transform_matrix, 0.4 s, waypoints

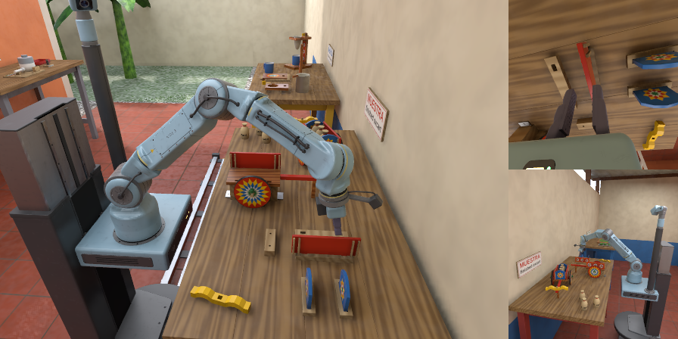R 670 -170 108, 20 0 -98, 0 -100 0, 26. Base. Camera 520 -808 637, -8 86 -50, 100 8 -1
matrix: 0.980 -0.002 0.199 0.670 -0.002 -1.000 -0.002 -0.170 0.199 0.002 -0.980 0.108; gripper: 0.026
base: 0.000 0.000 0.000

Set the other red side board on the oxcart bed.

matrix: 0.979 0.006 0.204 0.671 0.006 -1.000 -0.001 -0.167 0.204 0.003 -0.979 0.065
